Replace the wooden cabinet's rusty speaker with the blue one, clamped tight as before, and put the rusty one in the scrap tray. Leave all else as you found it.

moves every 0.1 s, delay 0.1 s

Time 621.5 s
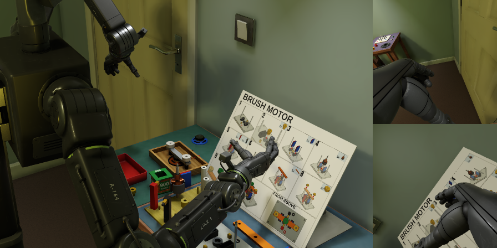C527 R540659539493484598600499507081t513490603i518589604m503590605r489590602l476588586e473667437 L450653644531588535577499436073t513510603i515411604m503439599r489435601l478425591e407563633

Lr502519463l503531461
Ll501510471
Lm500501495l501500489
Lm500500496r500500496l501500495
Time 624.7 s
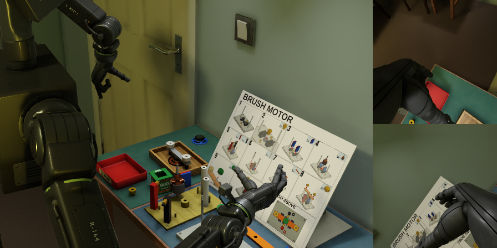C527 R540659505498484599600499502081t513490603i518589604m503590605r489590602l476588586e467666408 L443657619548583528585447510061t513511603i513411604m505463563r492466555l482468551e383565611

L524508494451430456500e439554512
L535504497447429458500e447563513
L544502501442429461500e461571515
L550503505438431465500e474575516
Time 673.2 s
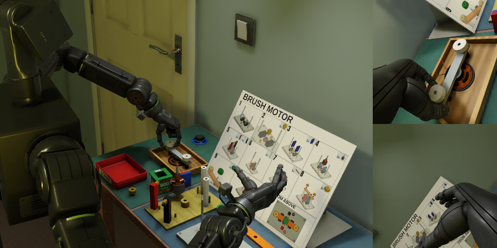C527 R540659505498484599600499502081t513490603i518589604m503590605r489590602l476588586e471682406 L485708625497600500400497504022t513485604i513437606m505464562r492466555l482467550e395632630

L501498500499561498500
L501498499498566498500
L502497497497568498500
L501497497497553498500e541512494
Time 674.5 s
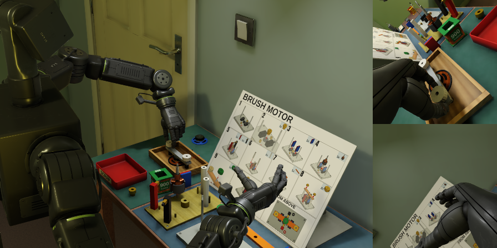C527 R540659505498484599600499502081t513490603i518589604m503590605r489590602l476588586e471683406 L486708625500600500453500588017t513482604i513441606m506464562r492466556l482467550e410642628

L499499500500495500500t500496500i500502499
L499500500500490500500
L499500500501475500500t500497499i501507498
L499501500501460500500t501490497i502515496m500500498r500500498l500499498e469491504
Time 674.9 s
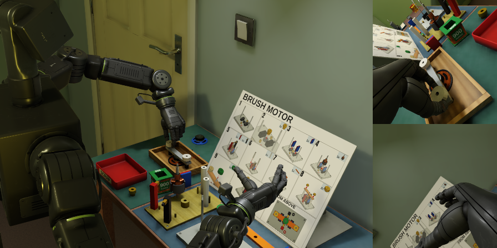C527 R540659505498484599600499502081t513490603i518589604m503590605r489590602l476588586e471683406 L486708625500600500449500586013t513479605i513442605m506464562r492466556l482467550e408641629

L499501500501446500500t501483495i503521494m500500497l500500498
L498501500501439499500t501483495i503521493r500500497l501500498
L498501500500439498500m500500497l501500498
L498501498499442498500r500500498
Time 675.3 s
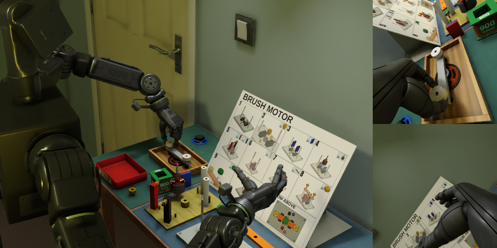C527 R540659505498484599600499502081t513490603i518589604m503590605r489590602l476588586e470682406 L486708626498600502413497550011t513477604i513445605m506464560r492466553l482467548e399638630

Re502500500 L498501498499443498500m500500497r500500498l500500498e488501500
L499501498500440498500t502483495r500500498l500500498
L499501499501436498500
L500500500502433497500t504484495m500500497r500500498l500499498
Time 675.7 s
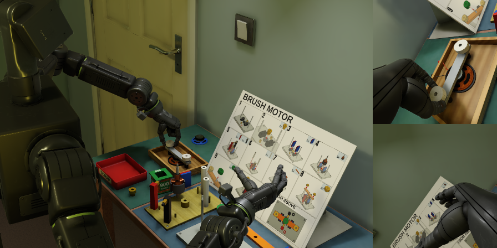C527 R540660505498484599600499502081t513490603i518589604m503590605r489590602l476588586e471682406 L485708625497600500400497496010t511477604i512444605m506464557r492467551l482467546e394636630

L500500500502431497500e534508498
L500501500502431498500
L500501499501432499500m500499499r500499499l500499499e555495493
Re501500501 L500502498501434500500e570469486
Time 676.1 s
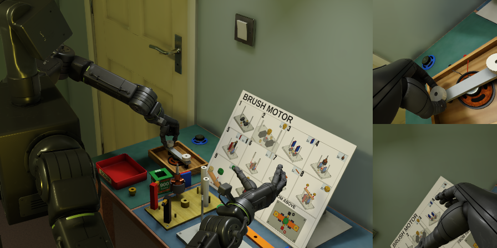C527 R540659505498484599600499502081t513490603i518589604m503590605r489590602l476588586e471682406 L485708625499600499435499424011t512477604i512445605m506464554r492467549l482466544e401639630

L500501498501434501500e579447476
L499500501502433501500e581441466
L499498502503441501500t506485496m500499499r499499499e567455465
L499498502503460501500
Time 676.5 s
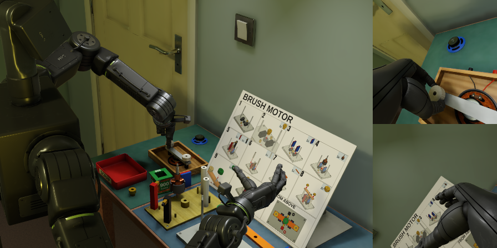C527 R540659506498484599600499502081t513490603i518589604m503590605r489590602l476588586e471682406 L485708625501600498501498400010t511476603i512443605m506463553r492466548l482465543e423627624

hold
hold
hold
hold
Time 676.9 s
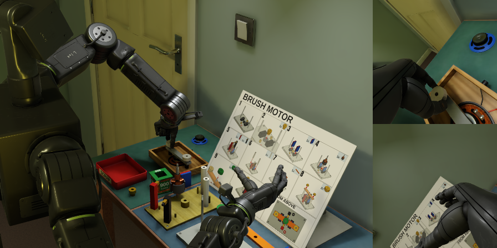C527 R540659505498484599600499502081t513490603i518589604m503590605r489590602l476588586e471682406 L485708625500600500535500406012t513478604i513445605m506462552r491465547l482465543e433621618

L499499500t502485496i503515495r500499499
L499498500t501494499i501506499
L499498500500503500500t500501500i500499500r500501500
L499498500500508500500t500501500r500501500e498495500
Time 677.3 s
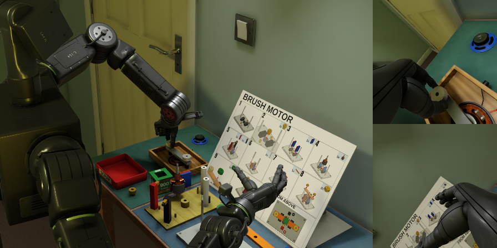C527 R540659505498484599600499502081t513490603i518589604m503590605r489590602l476588586e471682406 L485708625500600500535500406013t514479604i513445605m506462552r491464547l482465543e433621618

L499499500500522500500t500502500i500499500
L499499500500537500500t500502500i500498500
L499500499499553500500t500505500i500494500m500500501r500500501l500500501e464501518
L499500499499563500500t499504500m500501504l500501503e443514527
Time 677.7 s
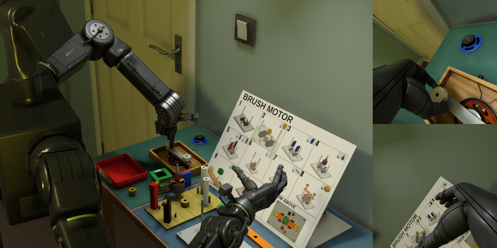C527 R540659505498484599600499502081t513490603i518589604m503590605r489590602l476588586e471682406 L485708626500600500510500400017t514481604i513442605m506462552r491465547l482465543e431619619

L499500499499569500500i500496500m500501505r500501505e431530529
L499499499500571499500m500500505r500501504l501501504e423539526
L499498501501571499500m500500505l500500503e427538518
L498498502501570498500m499501504r500500502e439529510
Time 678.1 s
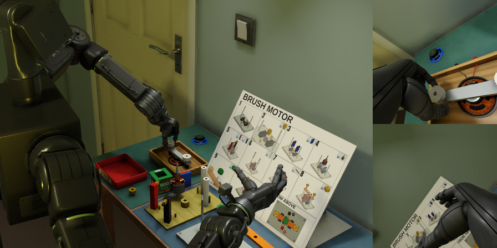C527 R540659505498484599600499502081t513490603i518589604m503590605r489590602l476588586e471682406 L486708625498600498439498420022t513485604i513437605m506462558r492466552l482466547e412626628

L498498503501566498500m499501503l500500501
L499498502500562498500r500500502l500500501
L500498502500557498500m500500501e491498500
L501497502499553498500r500500502e497509501
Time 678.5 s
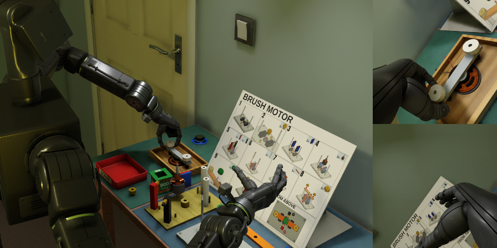C527 R540659505498484599600499502081t513490603i518589604m503590605r489590602l476588586e471682406 L485708625497600500402497481022t513485604i513437605m505464562r492466554l481466549e396632630

L502497502499552498500
L501498501499557498500
L501498500499565498500
L501498498498570498500
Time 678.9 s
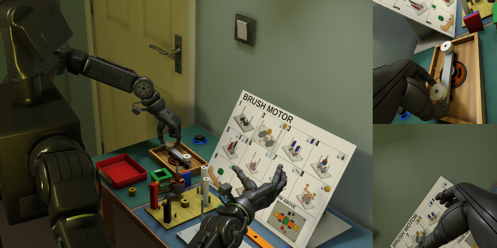C527 R540659505498484599600499502081t513490603i518589604m503590605r489590602l476588586e471682406 L485708626497600502408497540022t513485604i513437605m505464562r492466555l481466549e397635630

L502497497497566498500
L501497496497546498500
hold
hold
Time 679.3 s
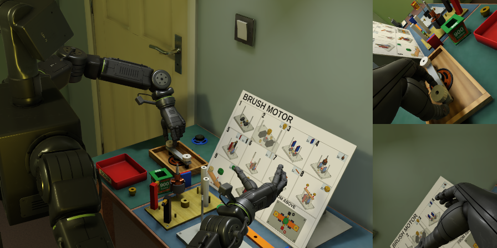C527 R540659505498484599600499502081t513490603i518589604m503590605r489590602l476588586e471682406 L486708626499600500448499585022t513485604i513437605m505464562r492466555l481466549e408641629

hold
hold
Lt500499500i500501500l501501501
Lt500495500i500505500
hold
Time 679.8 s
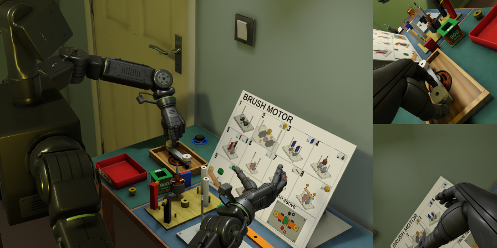C527 R540659505498484599600499502081t513490603i518589604m503590605r489590602l476588586e471682406 L486707625500600500455500589021t513484604i513438605m505464562r492466555l482467549e410642628

L499500500501498500500t500496500i500505500
L499500500501496500500t500496500i500505500
L499500500500490500500
L499500500500476500500t500496500i500501500
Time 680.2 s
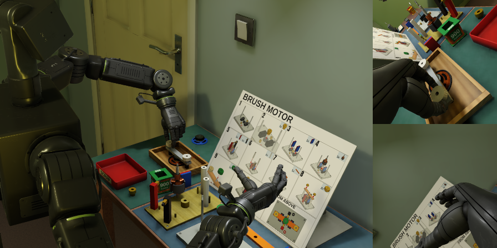C527 R540659505498484599600499502081t513490603i518589604m503590605r489590602l476588586e471682406 L486708625500600500452499588014t513479604i513442606m505464562r492466555l482467550e410642628

L499500500500460500500t500496499i500507498e471491505
L499501500501446500500t501489497i502514496m500500498r500500498l500500498
L498501500501438499500t502483495i503521493m500500497
L498501499500438499500t502483495i503521493r500500497l501500498
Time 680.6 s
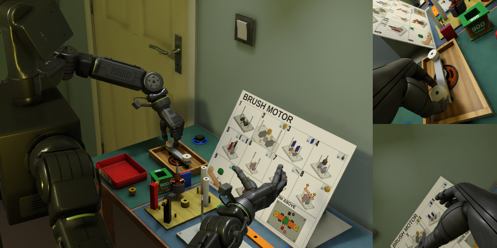C527 R540659505498484599600499502081t513490603i518589604m503590605r489590602l476588586e471682406 L486708626498600501420498560011t512477604i513443605m505464561r492466554l482467549e402639630

L498501498499441498500m500500497l501500498
Re501500499 L498501497499443498500t502484495r500500498e486501500
L499501498500441498500m500500497r500500498l500500498
L499500499501437498500r500500498l500500498
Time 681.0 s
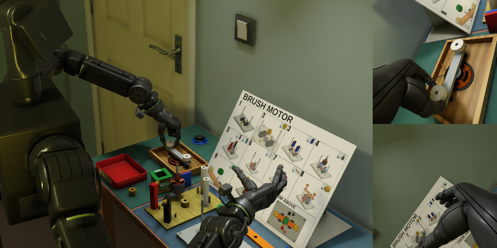C527 R540660505498484599600499502081t513490603i518589604m503590605r489590602l476588586e471682406 L485708625497600500400497498010t511476604i512444605m505463557r492467552l483467546e394635630

L500500500502434498500
L501500500502432498500t505484495m500500498r500500498l500499498e532509498
L501500500502431498500e545504496
L501500499502431499500e555497493
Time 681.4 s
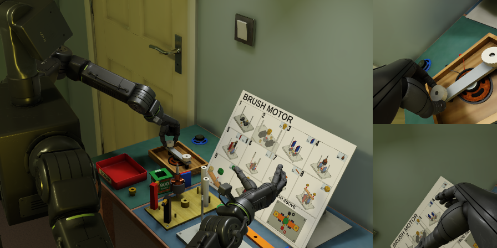C527 R540659505498484599600499502081t513490603i518589604m503590605r489590602l476588586e471682406 L485708625498600499420498440010t511477604i512444605m505463555r492467550l482467545e397639630

Re500500499 L501501498502433500500t504482494m500499498r500499499l500499499e568472487
L500501498502434501500e579452477
L499500500502433501500e581442467
L499498502503439501500e570452464
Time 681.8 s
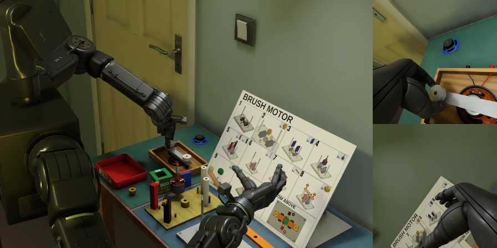C527 R540659506498484599600499502081t513490603i518589604m503590605r489590602l476588586e471682406 L485708625500600497490497401010t510476603i512443605m505462553r492466548l482465543e416633627

L499498503503457501500t506484495r500499499
hold
hold
hold
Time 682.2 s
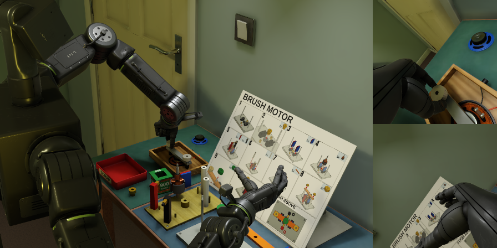C527 R540660505498484599600500502081t513490603i518589604m503590605r489590602l476588586e471682406 L485708625500600500535500406011t513477604i512444605m505462553r492465547l482465543e433621619

hold
L500498501t502482495i503518494r499499499
L500497500
L500495500e502493497
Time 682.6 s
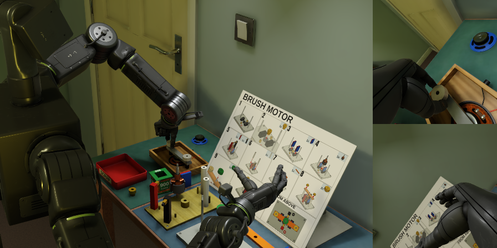C527 R540659505498484599600499502081t513490603i518589604m503590605r489590602l476588586e471682406 L485708625500600500536500407011t514477604i512445605m505462553r491465547l482465543e434621618

L499493500t501488497i502513496
Lt500493498i501508498
hold
hold
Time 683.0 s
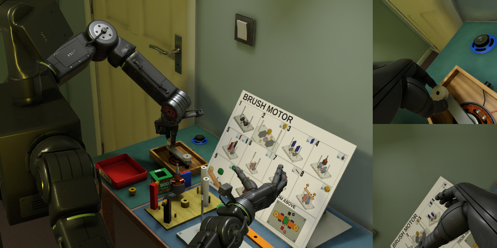C527 R540659505498484599600499502081t513490603i518589604m503590605r489590602l476588586e471682406 L486706625500600500536500407012t514478604i512445605m505462553r491464547l482465543e434619617

hold
L499493500
L498488500500501500500e498491499
L492485501500505500500e490486502
L484487503500511500500
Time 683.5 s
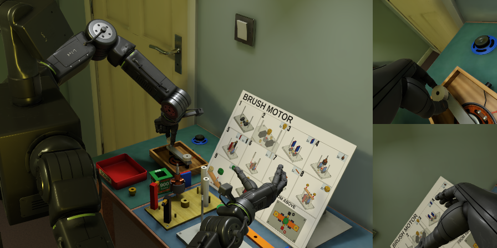C527 R540659505498484599600499502081t513490603i518589604m503590605r489590602l476588586e471682406 L485705625500600500536500407012t514478604i512445605m505462553r491464547l482465543e433618617

L476491504500517500500
L472494504500521500500t499490498i501509498
L471497504500523500500t500488497i502511497
L472498504500523500500t500487497i502513496
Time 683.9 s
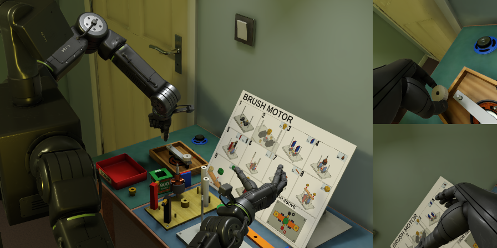C527 R540659505498484599600499502081t513490603i518589604m503590605r489590602l476588586e471682406 L479701626500600500521500402012t514478604i512444605m505462553r491464547l482465543e425614620

L474499503500523500500t501485496i503516495e457506515
L475500503500523500500t501483495i503517494e451511516
L475500503499524500500t501482494i503519493e449518514
L476500503500524500500e444521513
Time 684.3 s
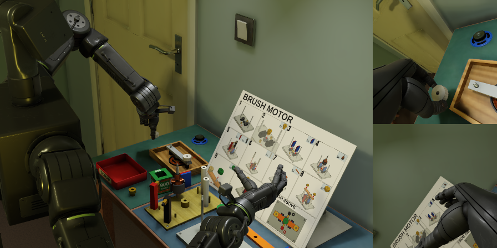C527 R540659505498484599600499502081t513490603i518589604m503590605r489590602l476588586e471682406 L471701628500600500495500400011t513478604i513445605m505462553r491464547l482465543e411614625

L477499503500524500500i503518494e444524509
L478499502500524500500e441527506
L478499503500524500500e442530501
L477500503500524500500e439533497
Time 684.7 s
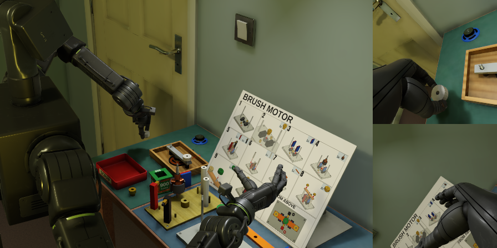C527 R540659505498484599600499502081t513490603i518589604m503590605r489590602l476588586e471682406 L464701629500600500468500405011t513477604i513445605m505462553r491464547l482465543e393621629

L477500503500524500500e440536492
L477500503500524500500
L478501503500524500500
L478503503500524500500e450533481
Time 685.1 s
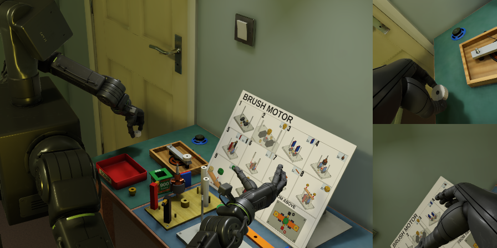C527 R540659505498484599600499502081t513490603i518589604m503590605r489590602l476588586e471682406 L458701630499600500447499415011t513477604i513445605m505462553r491464547l482465543e373632627

L478506503500524500500e456525480
L478509503500524500500e462517480
L479513503500524500500e469508483
L481516503500524499500e477502486
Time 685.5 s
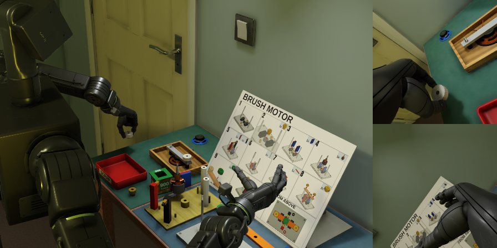C527 R540659505498484599600499502081t513490603i518589604m503590605r489590602l476588586e471682406 L450703631499600500424499435011t513477604i513445605m505462553r491464547l482465543e359642621

L485521502500524499500e485498491
L488524502501523499500e494493497
L492526502501521500500e501491502
L494525501500517500500e506491505
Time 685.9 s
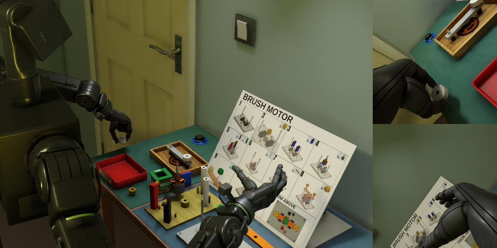C527 R540659505498484599600499502081t513490603i518589604m503590605r489590602l476588586e471682406 L445709632500600500410500457011t513477604i513445605m505462553r491464547l482465543e353642617

L497520500500512500500e508493506
L498516499e508496505
L499511499t501488497i502513496e506497504
L499508499t501493499i501508498
